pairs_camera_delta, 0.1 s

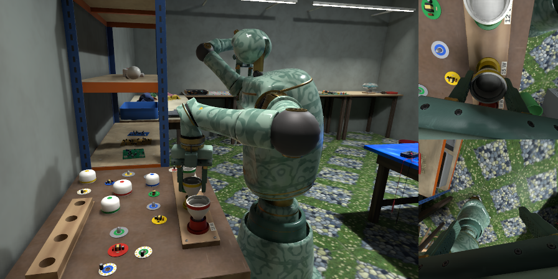R 200 -343 1516, -2 96 26, 65 -19 74, 110. L -48 136 749, -2 96 27, 100 3 -3, 54. Base. Camera 411, 2 -96 -27

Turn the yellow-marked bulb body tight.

R: position x=+0 y=+0 z=+0 | L: position x=+0 y=-1 z=+1 rotation rx=-0.4 ry=+25.0 rz=+7.0 grip=-6 | base forward=+0 left=+0 turn_left=+0.0
